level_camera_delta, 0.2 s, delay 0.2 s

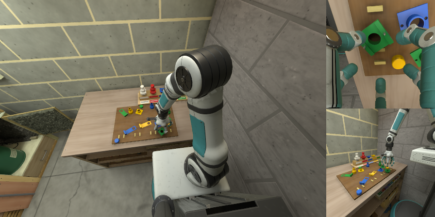R -2 768 382, 0 100 0, 77 0 64, 75, tips 0 -46 147, 44 -14 146, 27 37 146, -27 37 147, -44 -14 147. Base. Head -7 54. Camera 876, 0 81 58, 100 0 0

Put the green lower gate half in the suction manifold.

R498509488500503500501t500500500i500500500m500500500r500501500l499500499
